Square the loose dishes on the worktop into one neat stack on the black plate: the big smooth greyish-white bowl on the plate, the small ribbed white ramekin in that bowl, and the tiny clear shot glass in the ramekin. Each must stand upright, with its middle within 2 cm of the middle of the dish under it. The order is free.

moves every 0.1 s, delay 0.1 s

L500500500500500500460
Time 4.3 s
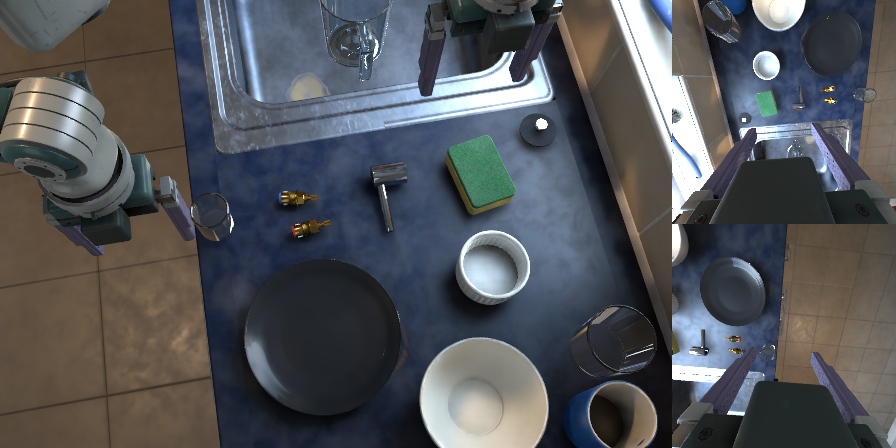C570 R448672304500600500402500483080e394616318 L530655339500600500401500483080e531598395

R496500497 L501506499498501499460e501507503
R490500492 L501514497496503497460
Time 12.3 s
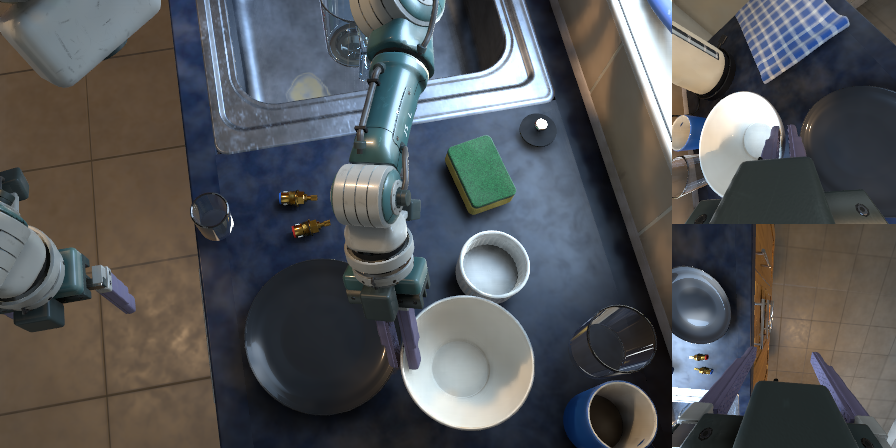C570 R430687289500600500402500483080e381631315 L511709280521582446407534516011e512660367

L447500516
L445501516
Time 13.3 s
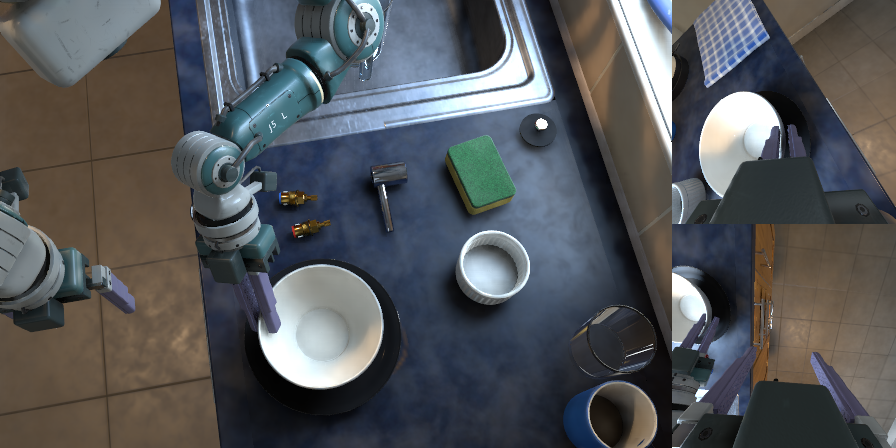C570 R430687289500600500402500483080e381631315 L475719291518582446407531517011e498671368

hold
hold
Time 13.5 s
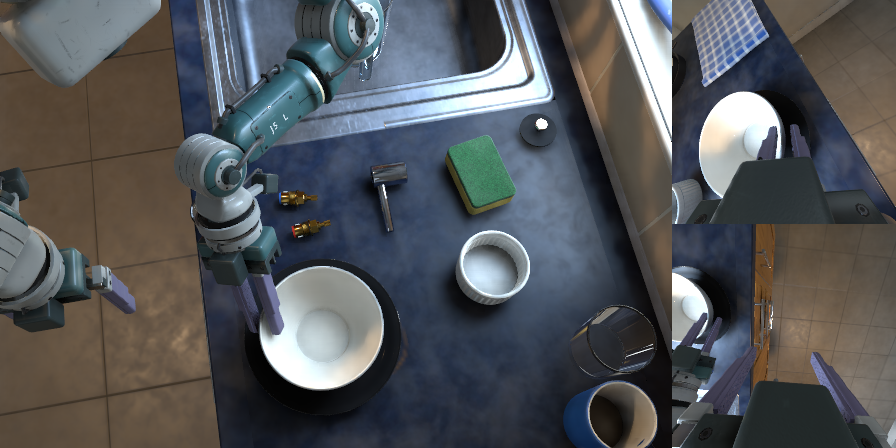C570 R430687289500600500402500483080e381631315 L475719291518582446407532517027e498671368

hold
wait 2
L499492505
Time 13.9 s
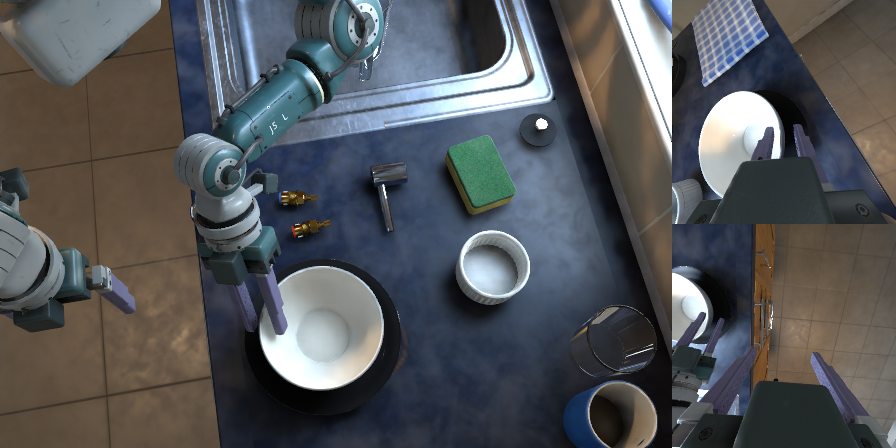C570 R430687289500600500402500483080e381631315 L475719291518582446407532517028e498671368

L497483511e507497501
L495471520
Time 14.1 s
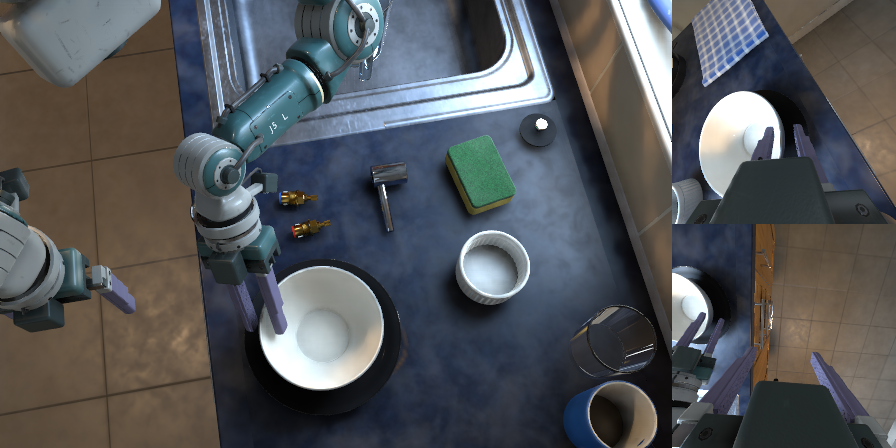C570 R430687289500600500402500483080e381631315 L475716293518582446407532517028e499671368

L497465525501500500500
L514471526503499502500
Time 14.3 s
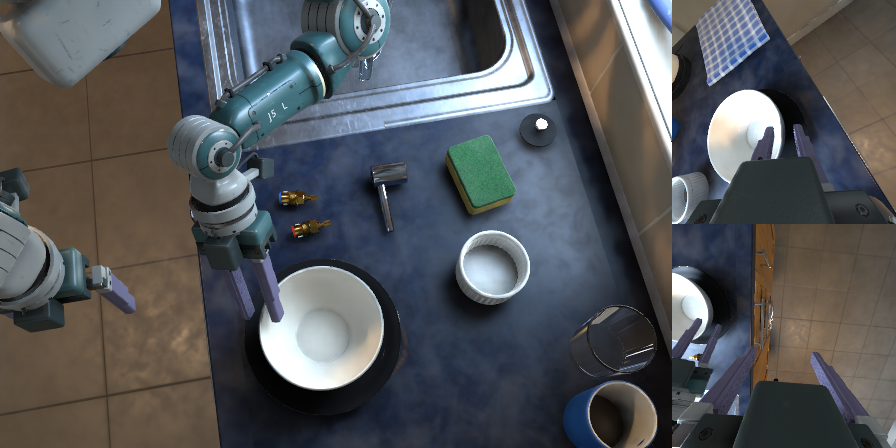C570 R430687289500600500402500483080e381631315 L474711296518582446407532517028e501670369

L533482523504499504500
L548494519505499505500
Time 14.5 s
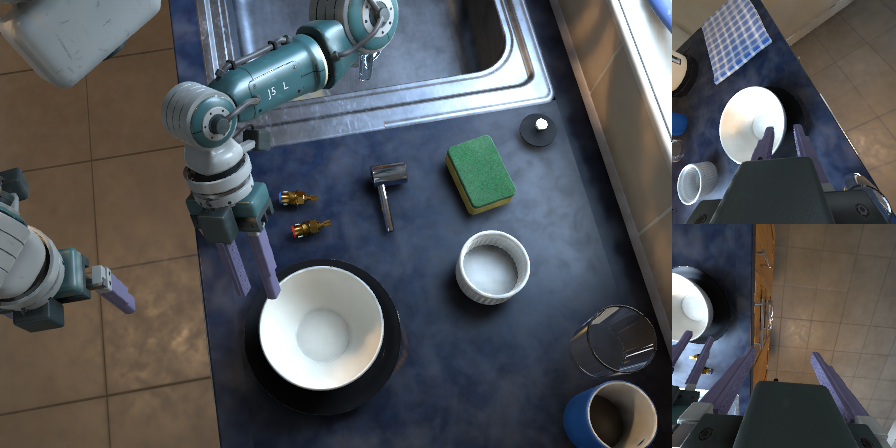C570 R430687289500600500402500483080e381631315 L479705303516584448406529517028e507668373

L552501516505499505500
L553504514505499505500
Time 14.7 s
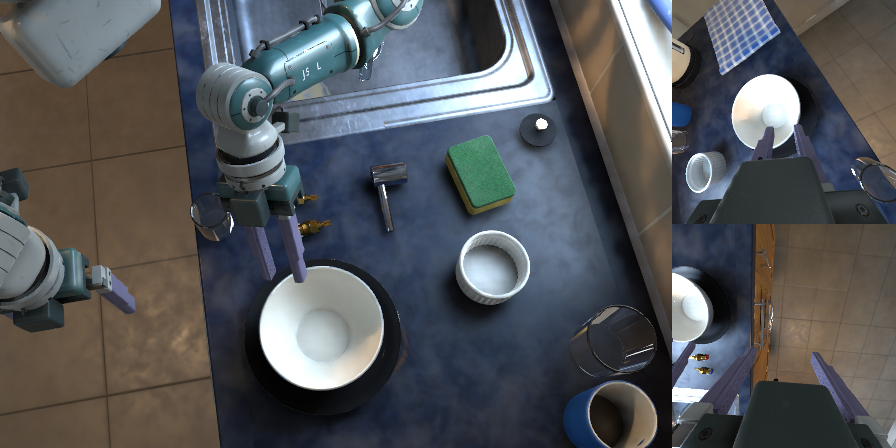C570 R430687289500600500402500483080e381631315 L487705305514586450405526517028e514663379

L553504514505499505500
L554503514505499505500
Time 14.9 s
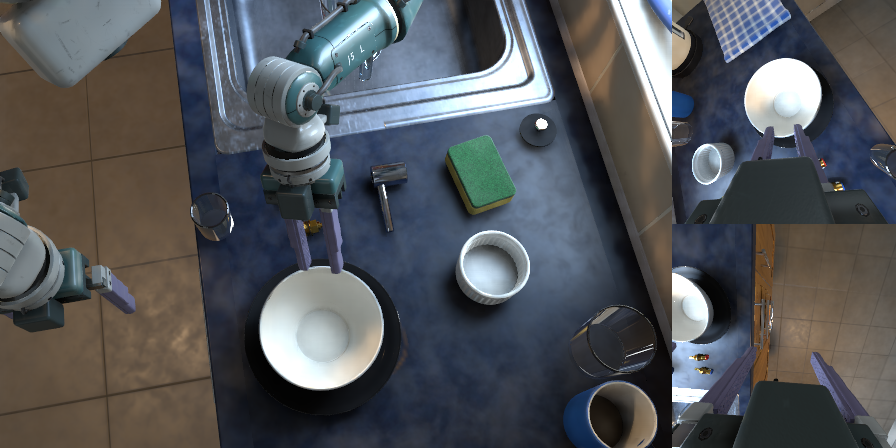C570 R430687289500600500402500483080e381631315 L497705308511588453404522518028e520657385

L553503514505499505500
L553503514505499506500
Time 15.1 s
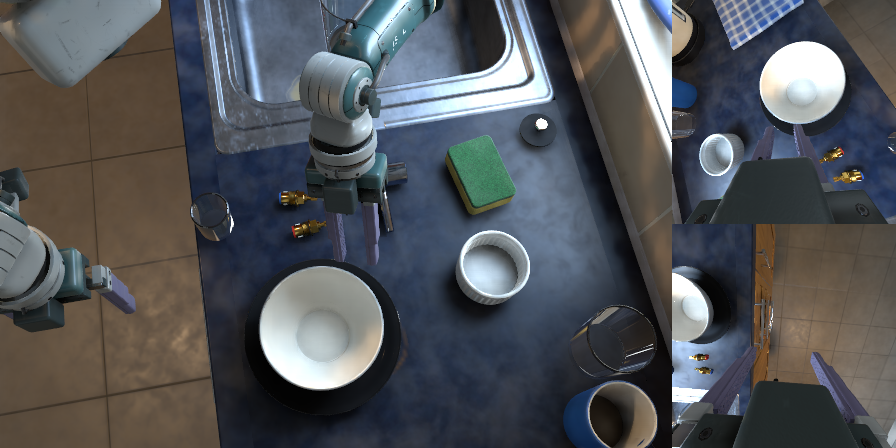C570 R430687289500600500402500483080e381631315 L508706311508590457403517518028e525650389

L553503513505499506500
L552504512505499505500
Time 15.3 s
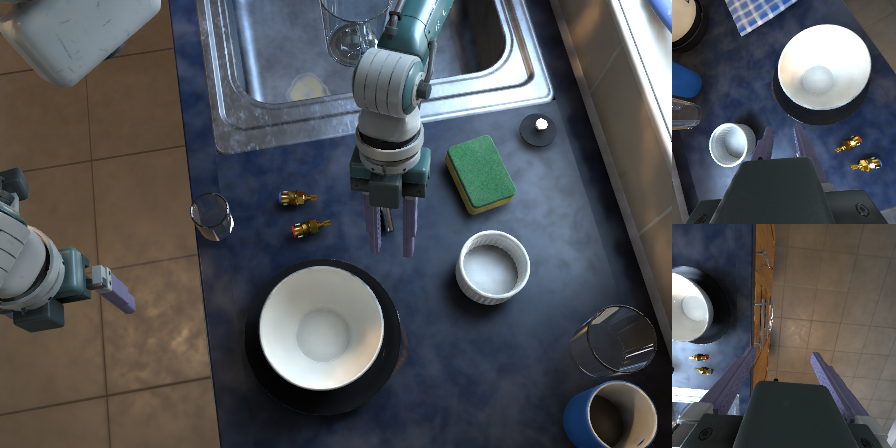C570 R430687289500600500402500483080e381631315 L519707314505591460402513518028e528644392

L549507511505499505500
L536511507
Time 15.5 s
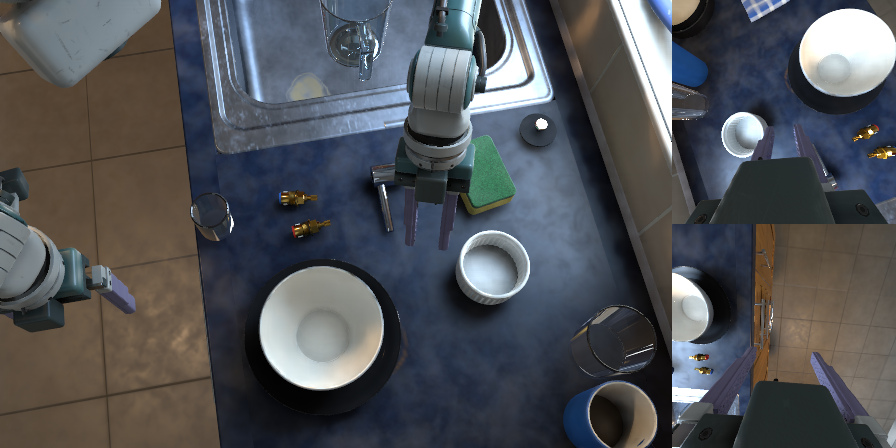C570 R431687289500600500402500483080e381631315 L531708316501593464402507517028e529641393

L521514501502500502500
L508512499
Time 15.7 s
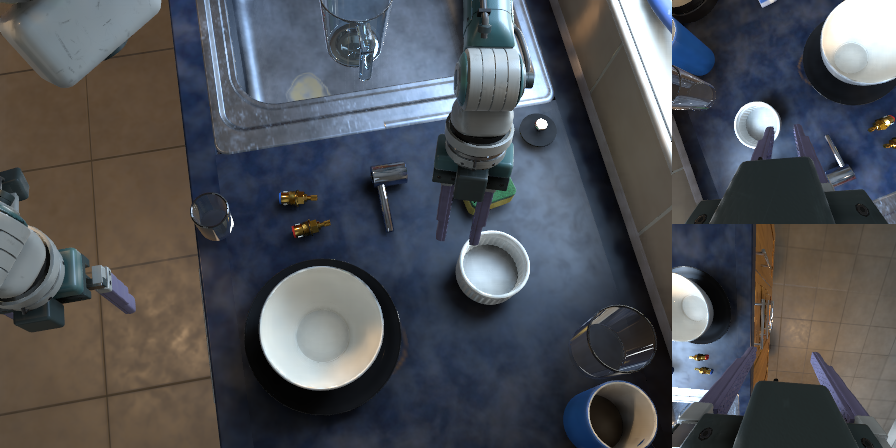C570 R431687289500600500402500483080e381631315 L536710317499593464402506517028e528643392

hold
hold
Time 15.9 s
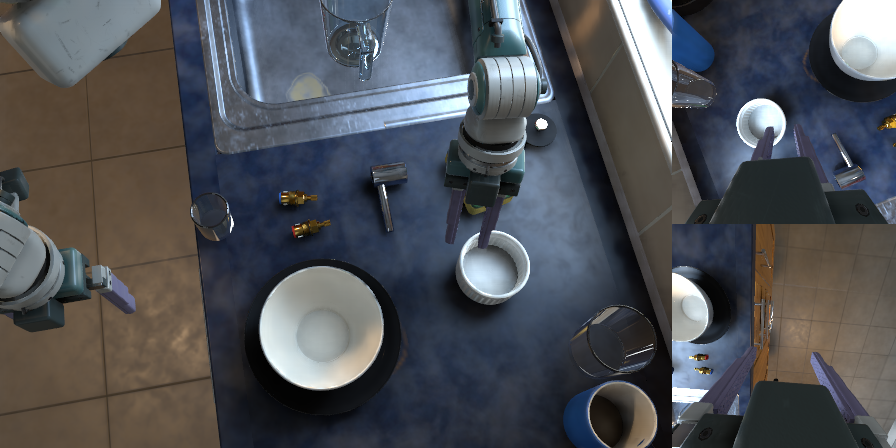C570 R430687289500600500402500483080e381631315 L537712317498594465402505518028e528644391

hold
L500506498
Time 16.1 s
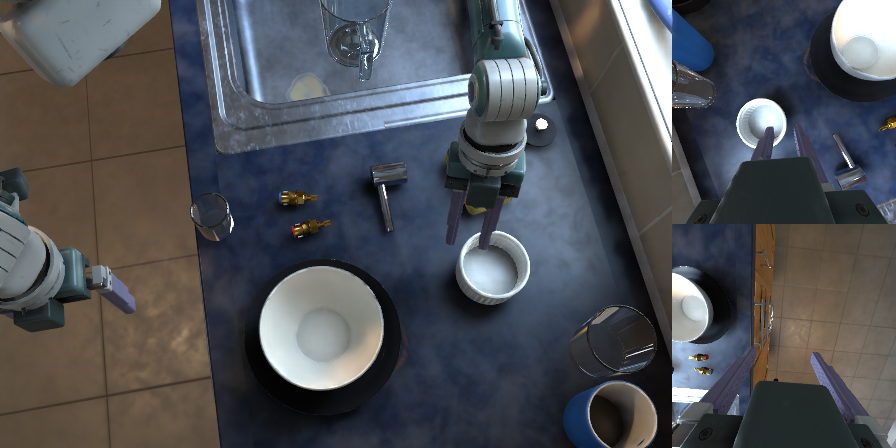C570 R430687289500600500402500483080e381631315 L537712317499594465402505518028e528644391

L499512496
L499519493
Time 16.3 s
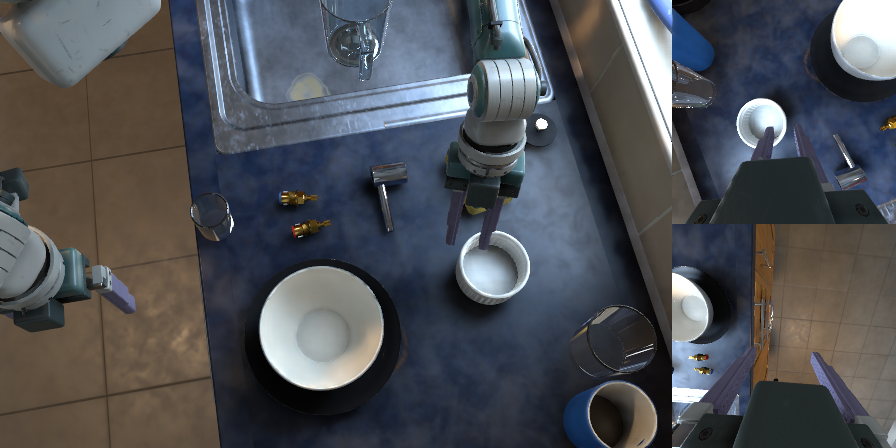C570 R431687289500600500402500483080e381631315 L537713316499594465402505518028e527646390

L499523492
L499522492
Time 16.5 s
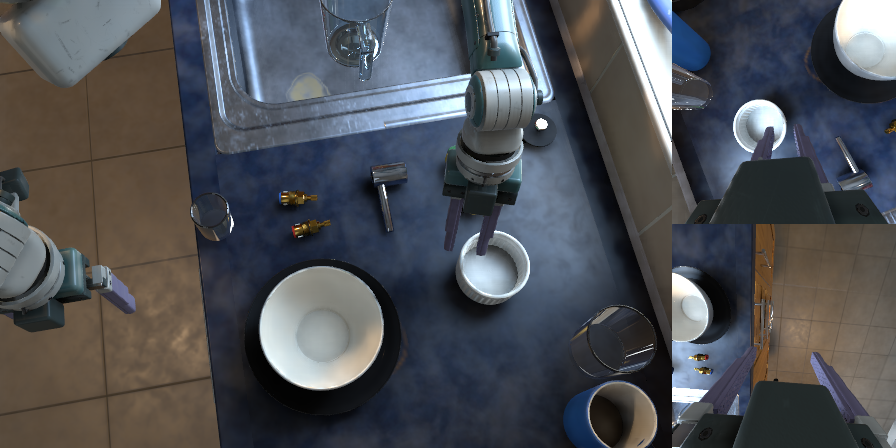C570 R430687289500600500402500483080e381631315 L537717315499594466402505518028e525649388

L499517494
L500509496
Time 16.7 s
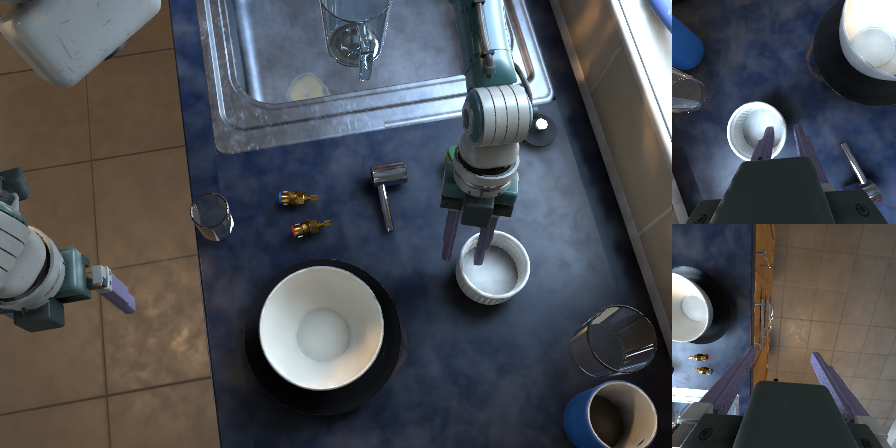C570 R430687289500600500402500483080e381631315 L537722313499594465402505518028e524652386

hold
L500501500
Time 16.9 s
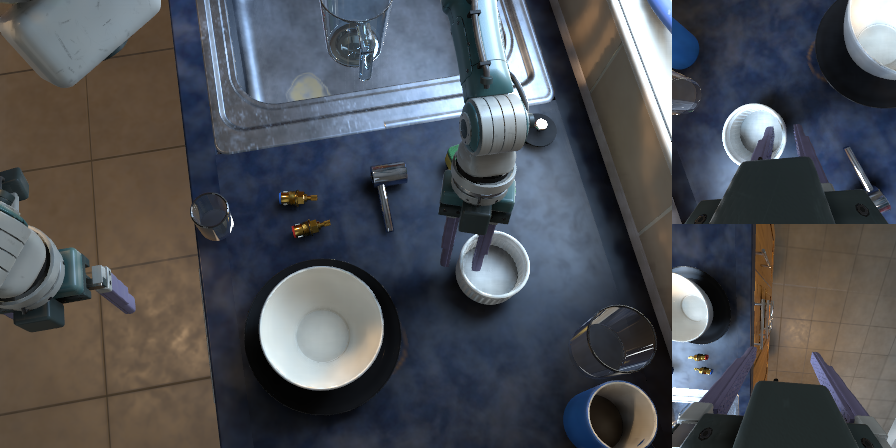C570 R430687289500600500402500483080e381631315 L537723312499594465402505518028e523652385

L500500501500500500472
hold
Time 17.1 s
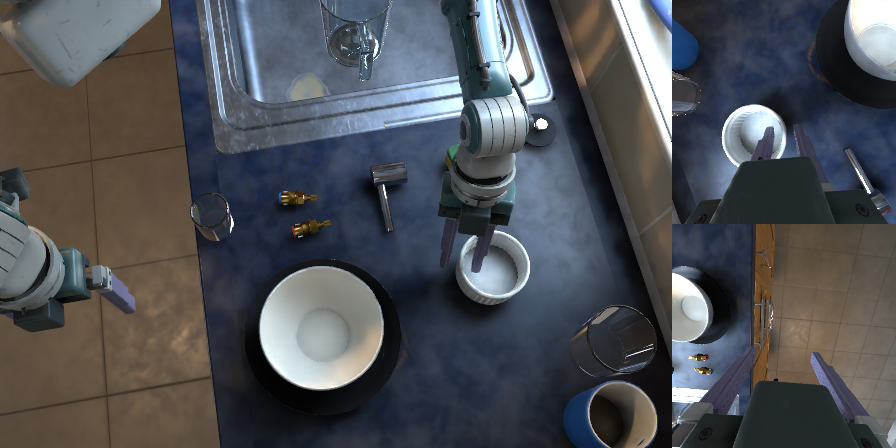C570 R430687289500600500402500483080e381631315 L537723313499594465402505518028e523652385

L501500500
hold
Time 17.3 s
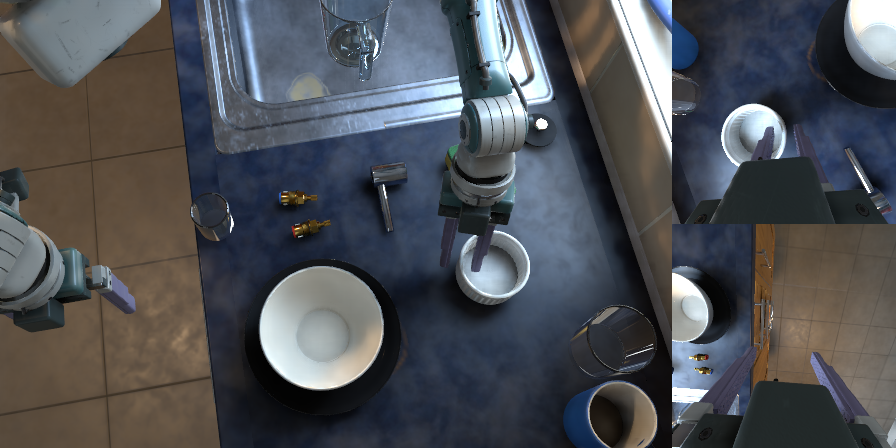C570 R430687289500600500402500483080e381631315 L537723313499594465402505518020e523652385

hold
hold
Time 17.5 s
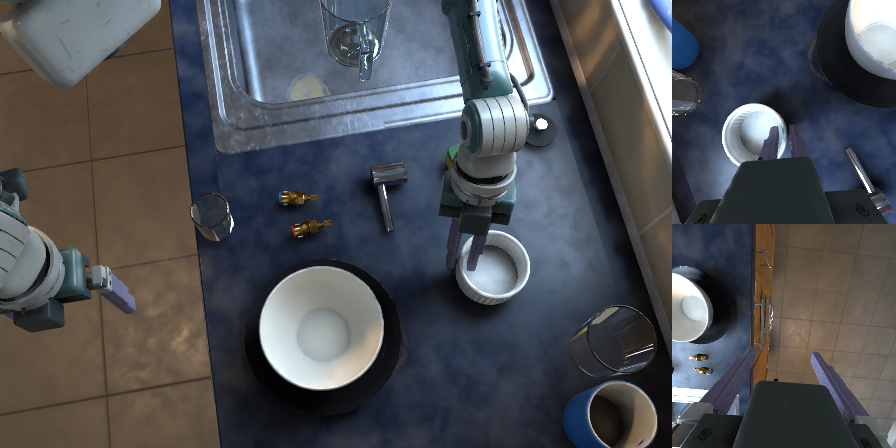C570 R430687289500600500402500483080e381631315 L537723313499594465402505518007e523652385

hold
hold
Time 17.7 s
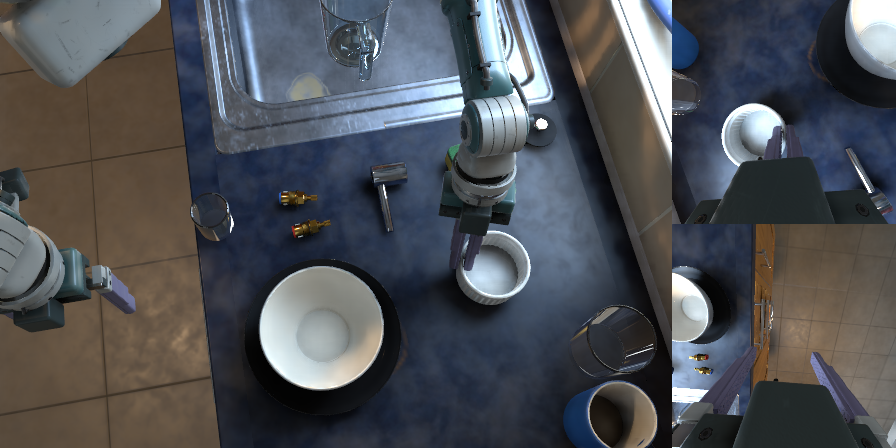C570 R430687289500600500402500483080e381631315 L537723313499594466402505518006e523652385

L499499500
L499494500
L500488500
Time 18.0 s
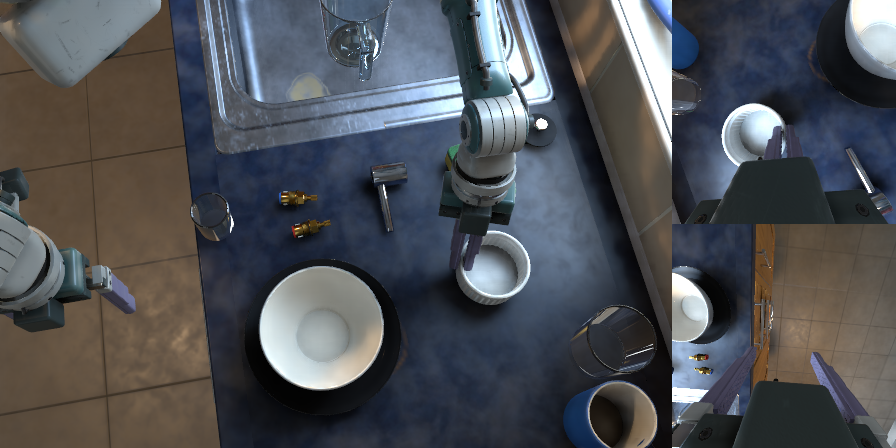C570 R430687289500600500402500483080e381631315 L536723313499594466402505518006e523652385

L499479498
L496475498
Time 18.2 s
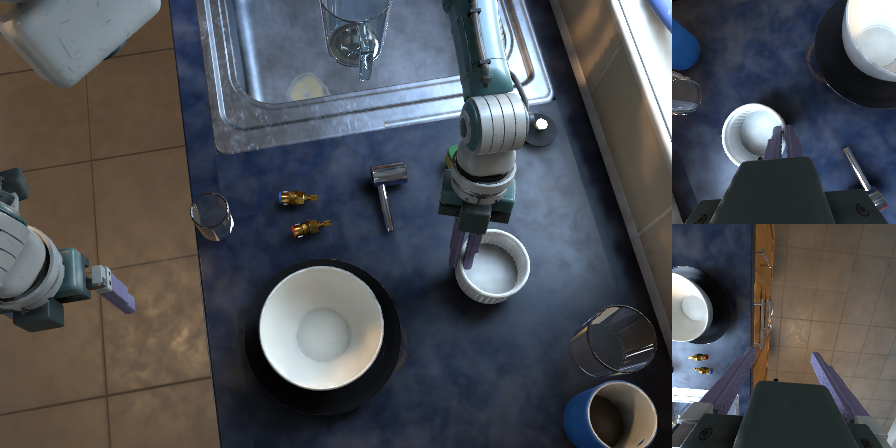C570 R430687289500600500402500483080e381631315 L536721313499594466402505518006e524650386

L495476497
L495483498
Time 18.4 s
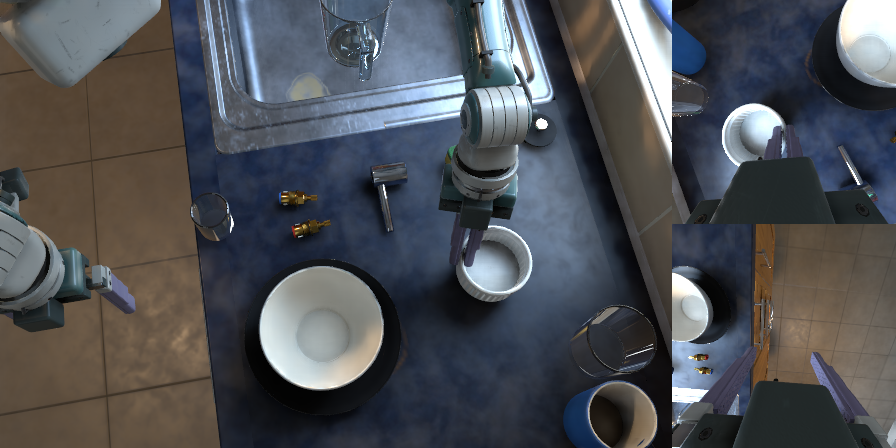C570 R430687289500600500402500483080e381631315 L535715312499594466402505517006e526648387

L497491498
hold
